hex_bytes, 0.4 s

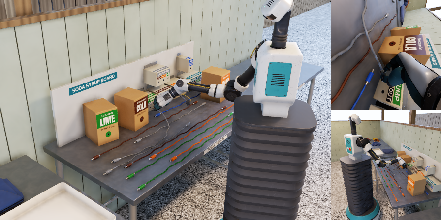R -45 992 2024, -51 74 42, -64 -1 -77, 3, tips 16 34 124, 16 59 126, 7 45 63, -10 43 55, -22 42 50. Base. Camera 1053, 0 44 90, 100 -1 0

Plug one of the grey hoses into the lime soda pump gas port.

7B88038477D282D7B7FFF800800800800800800800800800800800800800800800800800800
